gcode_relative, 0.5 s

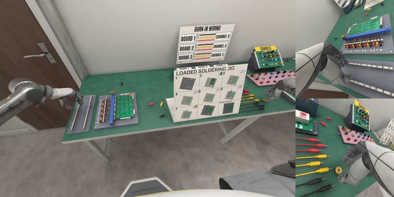R 519 -883 34, 0 0 -100, 77 -64 0, 40, tips 14 23 134, 26 79 136, 7 78 136, -11 44 71. L 598 341 71, 0 0 -100, -64 77 0, 31, tips 15 -27 134, 25 -74 135, 7 -74 135, -12 -75 131. Base. Camera 132 -13 597, 66 -10 -75, -15 -99 0

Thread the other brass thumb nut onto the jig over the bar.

T1 G91 G1 X0.8 Y2.0 Z-23.1 A0.0 B0.0 C0.0 S39.8
T2 G91 G1 X0.0 Y0.0 Z0.0 A0.0 B0.0 C0.0 S30.6
